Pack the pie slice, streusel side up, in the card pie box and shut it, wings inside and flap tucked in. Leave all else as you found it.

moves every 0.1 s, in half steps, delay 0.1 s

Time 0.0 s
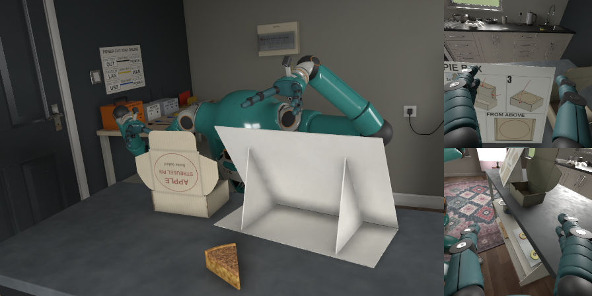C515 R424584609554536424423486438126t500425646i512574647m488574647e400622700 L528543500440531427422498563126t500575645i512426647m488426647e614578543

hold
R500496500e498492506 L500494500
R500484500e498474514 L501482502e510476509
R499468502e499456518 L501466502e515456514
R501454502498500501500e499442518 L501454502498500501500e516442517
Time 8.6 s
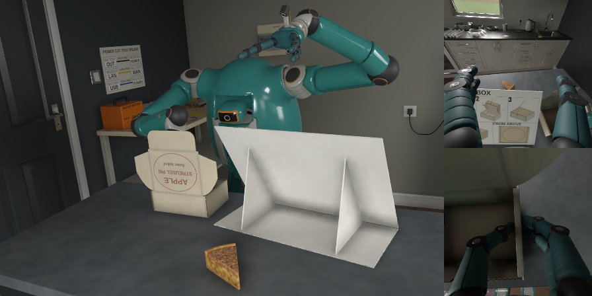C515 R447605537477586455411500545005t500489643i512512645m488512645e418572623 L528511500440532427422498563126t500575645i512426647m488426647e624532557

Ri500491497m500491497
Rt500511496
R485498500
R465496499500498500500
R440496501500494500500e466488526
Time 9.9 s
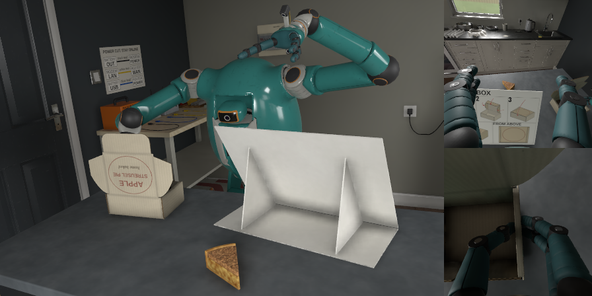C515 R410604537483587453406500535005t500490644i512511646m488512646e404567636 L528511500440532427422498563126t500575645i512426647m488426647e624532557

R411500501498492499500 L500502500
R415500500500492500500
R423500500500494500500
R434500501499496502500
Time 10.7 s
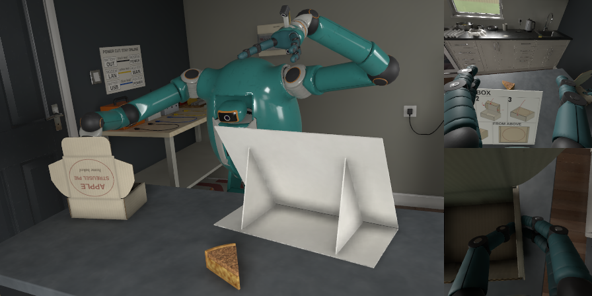C515 R382605537486586452404500527005t500490644i512511646m488512646e401563639 L528511500440532427422498563126t500575645i512426647m488426647e624532557

hold
Rt500511495i500491497
Rt500505498i500496499m500495499
Rt500499500i500501500m500501500
Rt500498500i500502500m500502500
Rt500498500i500502500m500502500
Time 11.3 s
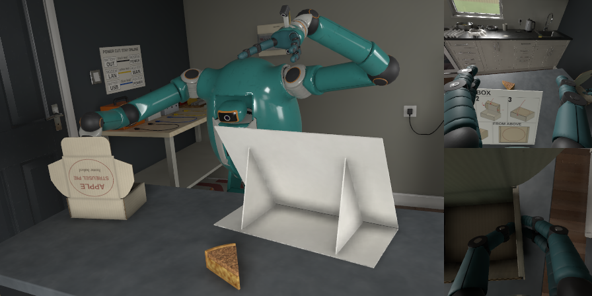C515 R382605537486586452404500527007t500489644i512513646m488513646e401563639 L528511500440532427422498563126t500575645i512426647m488426647e624532557

hold
hold
Rt500495500i500504500m500504500
Rt500494500
Rt500494501i500504500m500504500
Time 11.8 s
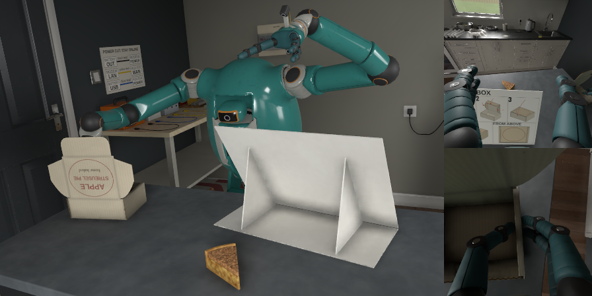C515 R382605537486586452404500527013t500485644i512515646m488516646e401563639 L528511500440532427422498563126t500575645i512426647m488426647e624532557

Rt500497501m500502500
R501490502t500495501i500504501m500504501
R502472507t500498500i500502500m500501500
R504458509500498500500t500494500i500506500m500506500
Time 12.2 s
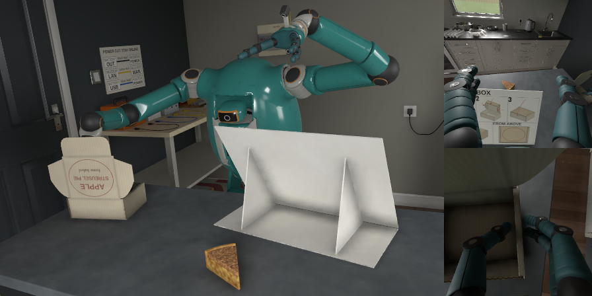C515 R382603538486586452404500527023t500480645i512519646m488519647e400562640 L528511500440532427422498563126t500575645i512426647m488426647e624532557

R506452508t500499500i500501500m500501500e488474507
R515454506t500494500i500507500m500507500
R526454505500498500500t500498500i500501500m500501500
R539452500498496499500t500493500i500507500m500507500
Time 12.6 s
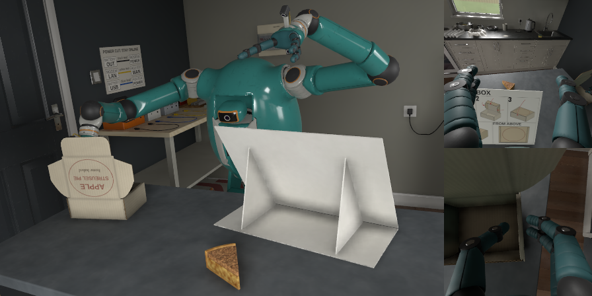C515 R384594539486586451403499526031t500475645i512523646m488523647e398557641 L528511500440532427422498563126t500575645i512426647m488426647e624532557

R551452497498494499500t500498500i500502500m500502500
R557454496498494499500t500493500i500508500m500508500
R559452495498494499500t500498500i500502500m500502500
R559454495498494499500t500493500i500508500m500508500
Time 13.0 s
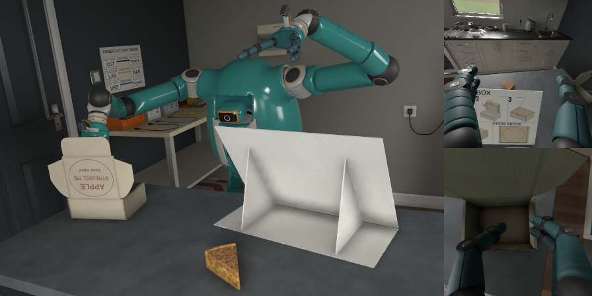C515 R395583539488585449403500522042t500470645i512529647m488529647e398554640 L528511500440532427422498563126t500575645i512426647m488426647e624532557

R559454495498494499500t500498500i500501500m500501500
R559452495500494500500t500492500i500508500m500508500
R559452495500494500500t500498500i500501500m500501500
R559452495498492499500t500492500i500508500m500508500e507474481
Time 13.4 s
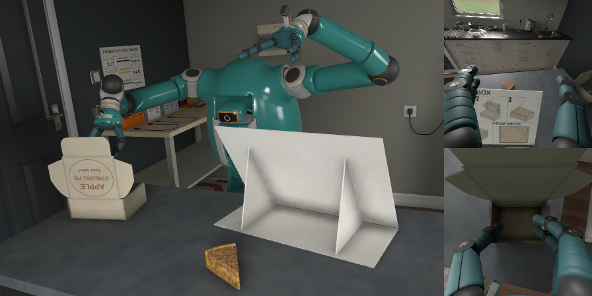C515 R408573538490585448402500518052t500465645i512534647m488534647e400551636 L528511500440532427422498563126t500575645i512426647m488426647e624532557

R557454496498492499500t500499500i500501500m500501500
R557452496498494499500t500492500i500508500m500508500
R559452495498494499500t500499500i500501500m500501500
R553458495t500493500i500508500m500508500
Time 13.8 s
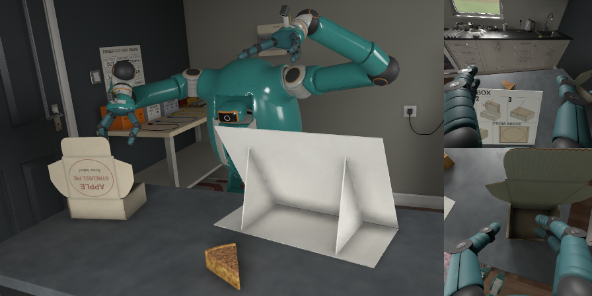C515 R421563537493584446401500513062t500459646i512539647m488539647e402546631 L528511500440532427422498563126t500575645i512426647m488426647e624532557

R542468497500496500500
R527480499i500505500m500505500
R511490499
hold
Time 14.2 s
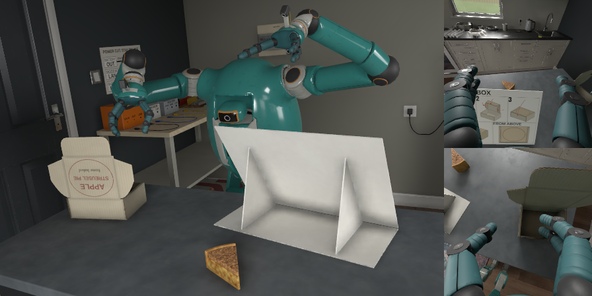C515 R428557537494584446401500511073t500454646i512544647m488544647e404543628 L528511500440532427422498563126t500575645i512426647m488426647e624532557

R500500500
hold
B504502505
B513508518
B525515535
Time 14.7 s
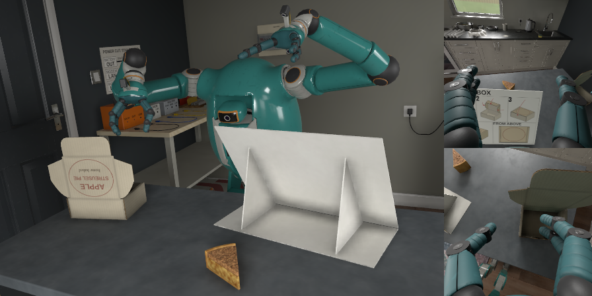C515 R430556535495584446400500510073t500454646i512545647m488545647e405543623 L529510499441532426422498562126t500575645i512426647m488426647e626532557

B535523550
B543528561
B547531567
B547532567
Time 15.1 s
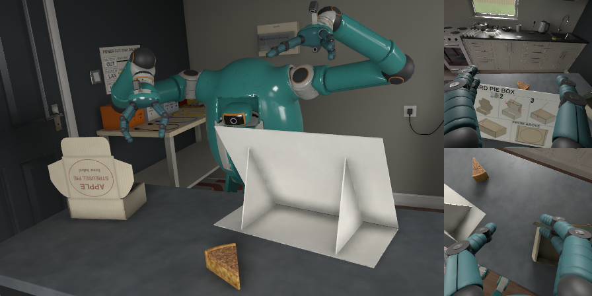C515 R451557502503584446400500494073t500454646i512545647m488545647e413543583 L555511482453532418413498549126t500575645i512426647m488426647e643532555

B544529562
B537524553
B527518539
R496498507498500499500 B515510522
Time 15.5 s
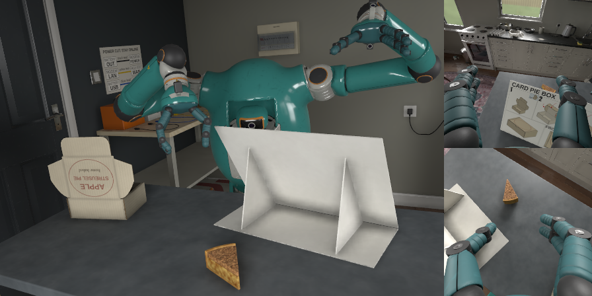C515 R481557470512584448403500477073t500454646i512545647m488545647e428543546 L587511468468532411406497533126t500575645i512426647m488426647e659532556

hold
hold
hold
hold
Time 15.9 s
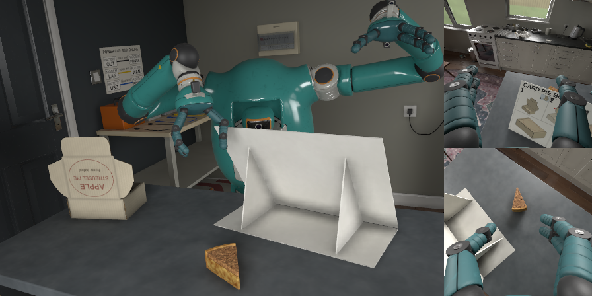C515 R484556468514584447403500475073t500454646i512545647m488545647e429543544 L590510469470532410405498531126t500575645i512426647m488426647e660532556

hold
hold
hold
hold
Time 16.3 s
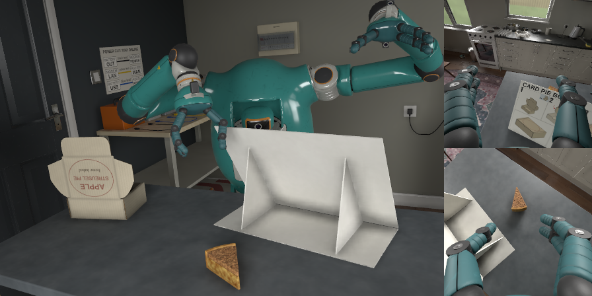C515 R485557467514584447403500475073t500454646i512545647m488545647e429543544 L591511468470532410405498531126t500575645i512426647m488426647e660532556

hold
hold
R504518485
R507538467500498500500
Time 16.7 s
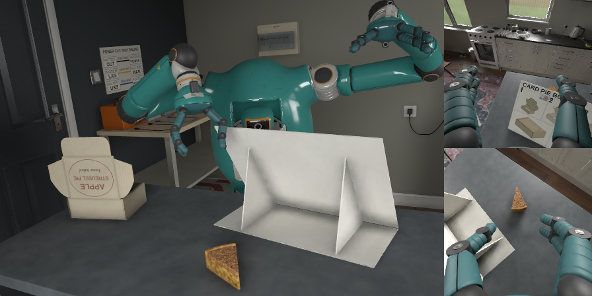C515 R485557467514584447403500474073t500454646i512545647m488545647e430544544 L591511468470532410405498531126t500575645i512426647m488426647e660532556

R511558451500496500500
R512568439500496500500
R516576434500496500500
R516578434500496500500
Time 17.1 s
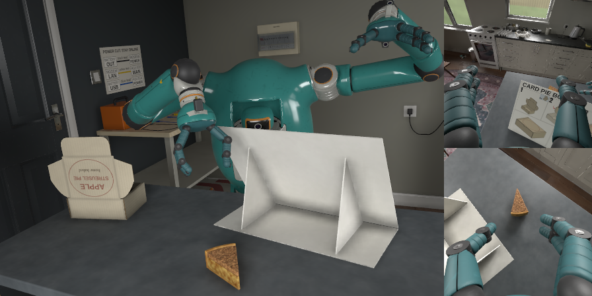C515 R487570455515584448404500472073t500454646i512545647m488545647e437549540 L591511468470532410405498531126t500575645i512426647m488426647e660532556

R515576436498496499500
R512570439498496501500
R511558451498496501500
R507540465
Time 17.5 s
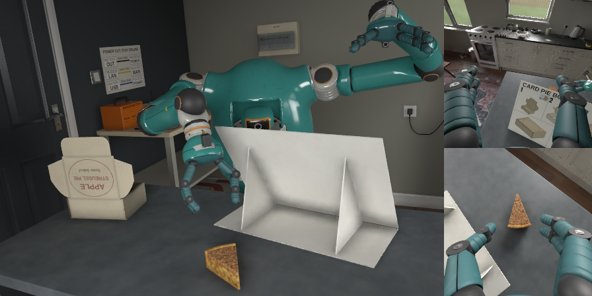C515 R490585442517584449405500469073t500454646i512545647m488545647e448553537 L591511468470532410405498531126t500575645i512426647m488426647e660532556

R503520480
R502506494500500500500
hold
R500500500
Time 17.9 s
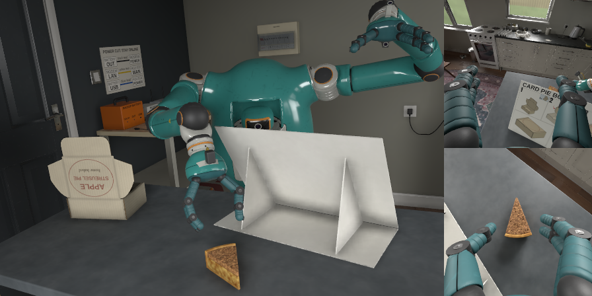C515 R491589439517584449405500468073t500454646i512545647m488545647e451553536 L591511468470532410405498531126t500575645i512426647m488426647e660532556

R500504500
R501520498
R503538497t500501500i500499500m500499500
R503552495
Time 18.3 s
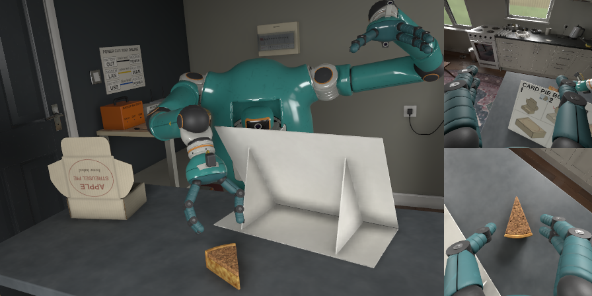C515 R491592438517584449405500468073t500454646i512545647m488545647e451554536 L591511468470532410405498531126t500575645i512426647m488426647e660532556

R504556493i500499500m500500499
R502554492t500504500i500497500m500497500
R503548495t500502500i500498500m500498500e510512501
R502540494t500505500i500496500m500496500
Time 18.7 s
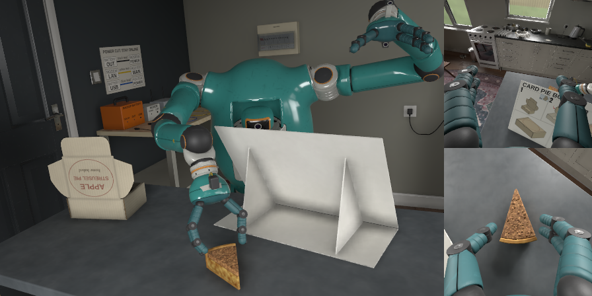C515 R492605437517584449405500468069t500457646i512543647m488543646e455560536 L591511468470532410405498531126t500575645i512426647m488426647e660532556

R502534494t500501500i500498500m500498500
R503532497t500504500i500497500m500497500
R503528497t500499500i500500499m500500501
R499518498i500501500m500501500
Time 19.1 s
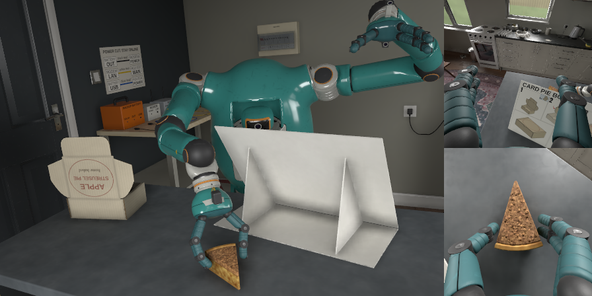C515 R492612436517584449405500468064t500459646i512540647m488540647e457562536 L591511468470532410405498531126t500575645i512426647m488426647e660532556

Ri500501500m500501500
hold
hold
R500500500500498500500t500504500i500496500m500496500
Rt500512500i500488500m500488500
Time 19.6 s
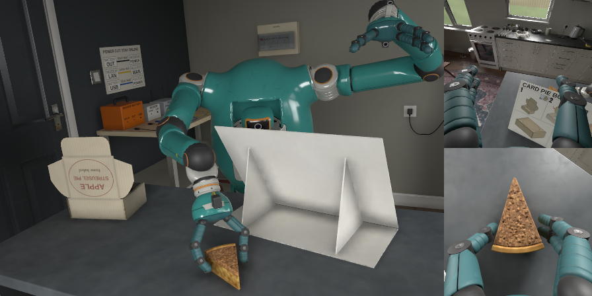C515 R492612436517584449405500468066t500458646i512541646m488541647e458562536 L591511468470532410405498531126t500575645i512426647m488426647e660532556

R500500500500500500500t500512500i500488500m500488500
Rt500512500i500488500m500488500
Rt500499500i500488500m500500499
Rt500503499i500500499m500497499
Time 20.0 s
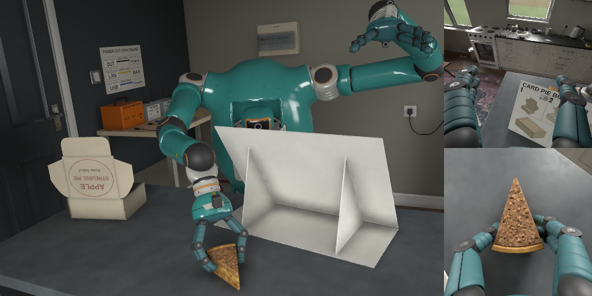C515 R492612436518584449405500467049t500465646i512528647m488534647e458562536 L591511468470532410405498531126t500575645i512426647m488426647e660532556

Rt500507498i500500499m500494498
Rt500509498m500494499
Ri500498499m500494499
R500498500i500497500
R500494500m500493499
R500488500i500497500
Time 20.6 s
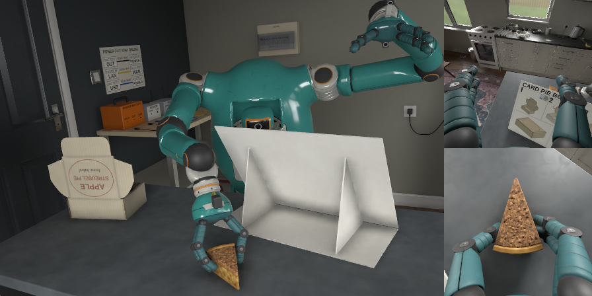C515 R492612436518584449405500467047t500467645i512529646m488534646e458562536 L591511468470532410405498531126t500575645i512426647m488426647e660532556

R500484500
R500480500
R500476500
R501470498
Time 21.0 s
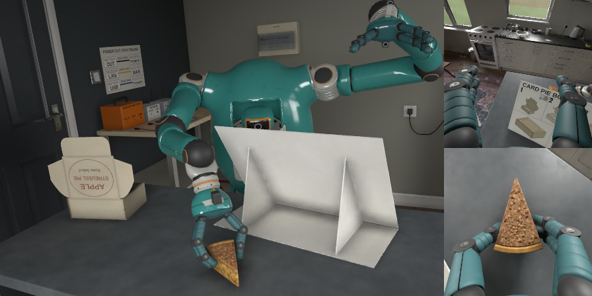C515 R492610436518584449405500467045t500468645i512528646m488533646e457561536 L591511468470532410405498531126t500575645i512426647m488426647e660532556

R500468500t500507499i500496499m500493499
R500478500
hold
hold
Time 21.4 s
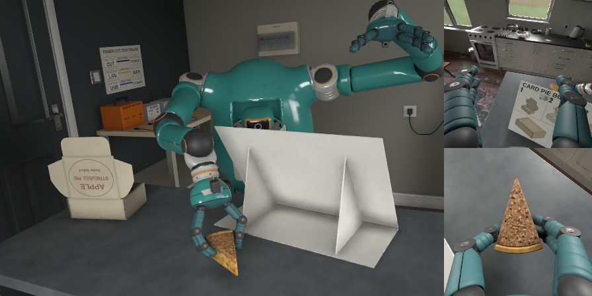C515 R492604436517584449405500468044t500469645i512528646m488532646e456559536 L591511468470532410405498531126t500575645i512426647m488426647e660532556

hold
R484494514
R465488530500498500500
R441482544
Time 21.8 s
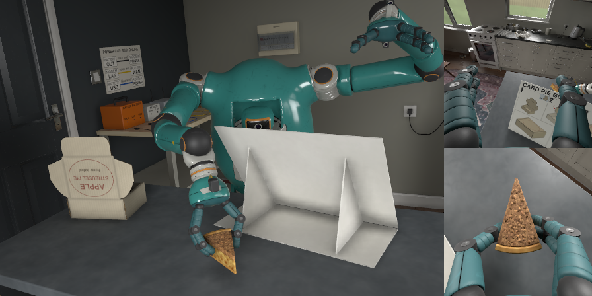C515 R490603438517584449405500467043t500470645i512527646m488532646e454559536 L591511468470532410405498531126t500575645i512426647m488426647e660532556

R432478554500498500500
R423476562500496500500e401506546
R427476565e406500551
R432476569501496498500
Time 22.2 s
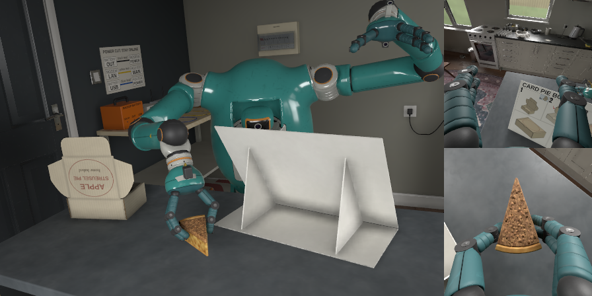C515 R474598451518584448406499465042t500470645i512527646m488532646e430562547 L590511468470532410405498531126t500575645i512426647m488426647e660532556

R441476575
R453474583502496501500
R470472589502496501500
R489474594501496498500
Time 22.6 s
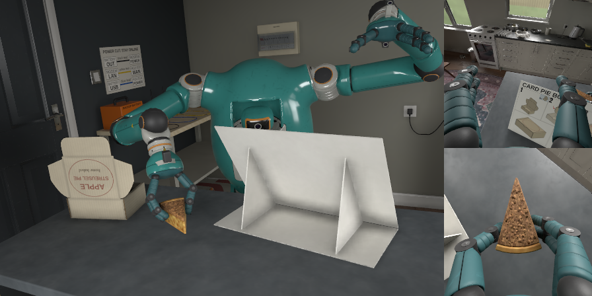C515 R464593469520584449407499463042t500470645i512527646m488531646e414562560 L590511468470532410405498531126t500575645i512426647m488426647e660532556

R505476597501496498500
R520476594502496501500t500506499i500496499m500493499e461486545
R530476591e470484535
R534480590502496501500e476488529
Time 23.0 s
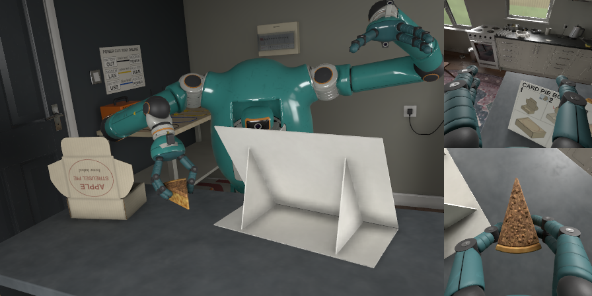C515 R467588489521584449408499461042t500470645i512527646m488531646e405560571 L591511468470532410405498531126t500575645i512426647m488426647e660532556

R535482586e479490525
R528484567501498498500
R521486547501498498500
R510494525
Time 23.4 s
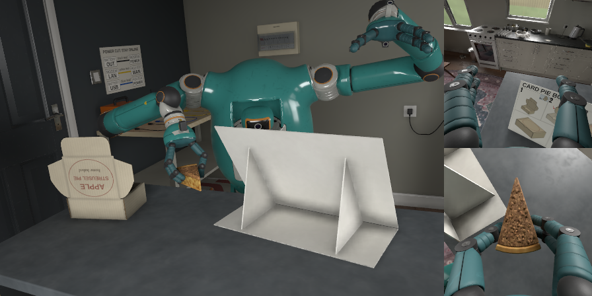C515 R473585503522584450409499460041t500470645i512526646m488531646e402559574 L591511468470532410405498531126t500575645i512426647m488426647e660532556

hold
hold
hold
hold
